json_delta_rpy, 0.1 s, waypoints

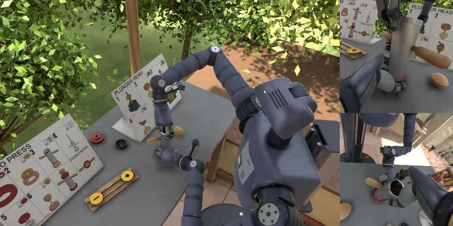R 417 -223 983, 1 0 -100, -32 95 -1, 61, tips 14 8 124, 24 84 125, 6 84 126, -10 42 58, -22 41 53. L 412 -224 839, 18 -75 -64, -98 -6 -21, 65, tips 19 -14 125, 21 -98 125, 1 -90 130, -10 -40 67, -22 -39 59. Base. Camera 384 550 1858, 2 -71 -70, -100 -6 3

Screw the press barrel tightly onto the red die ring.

{"right": {"position": {"x": -0.4, "y": 0.1, "z": -0.4}, "rotation": {"roll": -0.1, "pitch": 0.4, "yaw": 25.1}, "grip": 0.64, "thumb": {"thumb_x": 0.4, "thumb_y": 0.5, "thumb_z": 0.0}, "index": {"index_x": 0.0, "index_y": 1.2, "index_z": -0.1}, "middle": {"middle_x": 0.0, "middle_y": 1.5, "middle_z": 0.0}, "ring": {"ring_x": 0.0, "ring_y": -0.7, "ring_z": 5.2}, "little": {"little_x": 1.1, "little_y": -1.6, "little_z": 5.0}}, "left": {"position": {"x": 1.0, "y": 0.4, "z": -0.8}, "rotation": {"roll": -0.1, "pitch": 0.4, "yaw": 0.0}, "grip": 0.53, "thumb": {"thumb_x": -1.1, "thumb_y": -14.1, "thumb_z": -1.7}, "index": {"index_x": -0.1, "index_y": -0.2, "index_z": 0.0}, "middle": {"middle_x": 0.4, "middle_y": 15.2, "middle_z": -1.0}, "ring": {"ring_x": 0.0, "ring_y": 0.0, "ring_z": 0.2}, "little": {"little_x": 0.2, "little_y": 0.0, "little_z": 0.0}}, "base": {"forward": 0.9, "left": 0.0, "turn_left": 0.0}}
